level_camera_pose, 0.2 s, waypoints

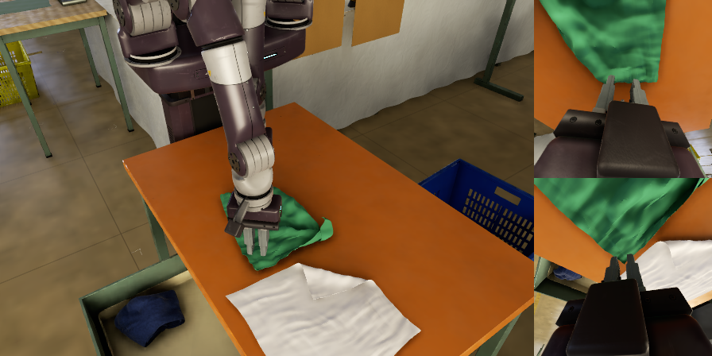R -38 625 573, 0 100 -1, 99 0 -17, 16. L -50 605 774, 0 100 0, -100 0 2, 30. Base. Camera 1481, -2 62 79, 100 3 0
R491656393500600499599500483016 L487651443500600500400500502030 B500500500

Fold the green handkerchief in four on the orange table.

R490655394501600500600500508016 L476653447500600500402500480030
